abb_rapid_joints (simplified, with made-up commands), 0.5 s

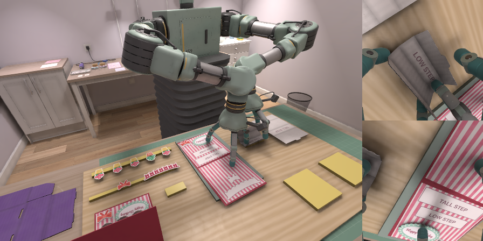R joints 91 24 -112 98 -118 86 -37, 487 -114 35, 0 -6 -100, -6 -100 6, 142, tips 0 -81 146, 70 40 147, -70 40 146. L joints 86 15 -108 111 -152 93 73, 484 9 44, 38 -2 -92, 92 -6 38, 93, tips 0 54 147, 48 -27 146, -47 -28 147. Torso joints 376. Base. Camera 850 -472 459, -76 37 -53, 47 88 -6
T_ROB_R: MoveAbsJ [90.9,24.0,-111.8,98.1,-118.2,85.9,-37.0], v10, fine, tool0;
T_ROB_R: g_MoveTo 142.1;
T_ROB_R: Set_thumb [0.0,-80.6,146.3];
T_ROB_R: Set_index [70.0,40.1,146.7];
T_ROB_R: Set_middle [-69.8,40.3,146.3];
T_ROB_L: MoveAbsJ [85.8,14.7,-107.5,111.2,-151.9,93.0,72.8], v10, fine, tool0;
T_ROB_L: g_MoveTo 93.5;
T_ROB_L: Set_thumb [0.0,54.5,147.0];
T_ROB_L: Set_index [48.4,-27.4,146.4];
T_ROB_L: Set_middle [-46.6,-27.7,146.7];
Set_torso [376.3];
Set_base [0.0,0.0,0.0];

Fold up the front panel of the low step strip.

T_ROB_R: MoveAbsJ [90.9,23.8,-111.9,97.9,-118.3,86.0,-36.9], v10, fine, tool0;
T_ROB_R: Set_thumb [0.0,-80.3,146.4];
T_ROB_R: Set_index [69.8,39.9,146.0];
T_ROB_R: Set_middle [-69.8,40.2,146.3];
T_ROB_L: MoveAbsJ [84.6,13.1,-101.8,92.9,-126.1,91.7,50.5], v150, fine, tool0;
T_ROB_L: g_MoveTo 93.1;
T_ROB_L: Set_index [47.0,-27.1,146.4];
T_ROB_L: Set_middle [-47.4,-26.0,145.8];
